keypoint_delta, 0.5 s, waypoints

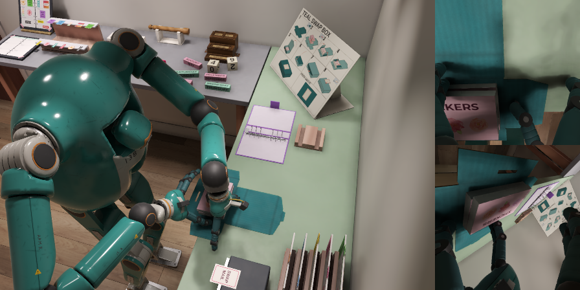R -97 926 651, 60 52 60, -25 -60 76, 126, tips 0 -81 142, 12 81 143, -12 81 143. L -26 975 586, 9 100 -2, -37 1 -93, 126, tips 0 88 137, 12 -87 139, -12 -87 139. Base. Camera 989, -4 73 69, 100 5 0

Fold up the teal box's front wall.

R514469487458526514493503503t500498499i500500500m500500500 L531488536497502502493501504t500499500i500500500m500500500 B500500500
